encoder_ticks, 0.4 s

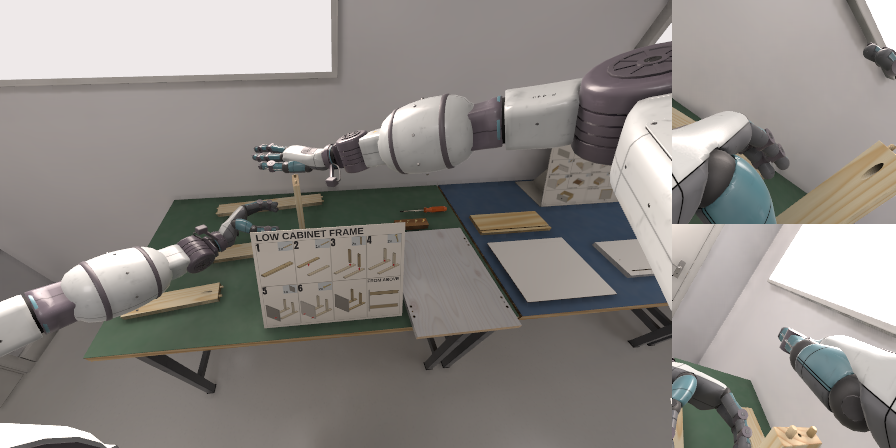R joints 108 24 -119 92 12 2 85, 726 173 1094, 18 43 -88, 35 81 47, 33, tips 73 128 92, 37 174 124, 6 189 125. L joints 44 62 -65 95 45 16 101, 693 236 972, 25 -96 -15, -97 -25 -1, 86, tips 21 -5 153, 34 -111 155, 9 -112 155. Torso joints 556. Base. Head 2 46. Camera 126 4 1538, 70 2 -72, 4 -100 0
3282,2316,697,3096,2185,2076,3017,33,73,128,92,37,174,124,6,189,125,2553,2749,1309,3133,2560,2234,3192,86,21,-5,153,34,-111,155,9,-112,155,556,0,0,2048,2072,2571

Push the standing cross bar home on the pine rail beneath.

3209,2301,730,3068,2165,2058,2983,34,73,127,92,37,177,119,6,189,125,2566,2814,1301,3180,2560,2240,3226,86,22,-5,153,34,-111,155,9,-112,155,556,0,0,2048,2072,2571
